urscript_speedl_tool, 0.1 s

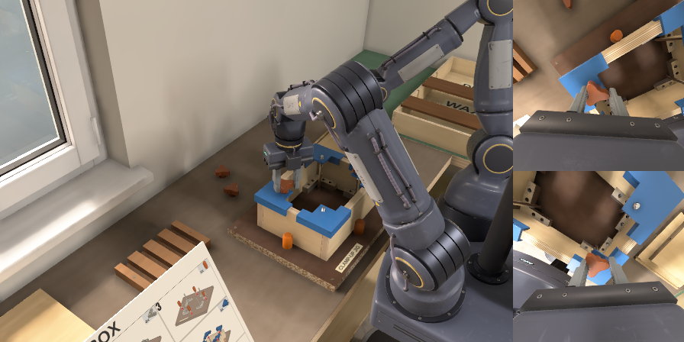R 275 767 1050, 0 100 0, -4 0 100, 39. L 78 769 968, 0 100 0, 95 0 31, 39. Base. Camera 908, 0 60 80, 100 -1 0

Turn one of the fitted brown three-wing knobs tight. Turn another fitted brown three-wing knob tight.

speedl(in_tool([-0.003, -0.004, 0.001, 0.00, -0.01, 2.15]), a=5) # right
rq_move(198) # right
speedl(in_tool([-0.010, 0.002, 0.000, -0.04, -0.07, 2.07]), a=5) # left
rq_move(199) # left
set_base([0.000, 0.000, 0.00])
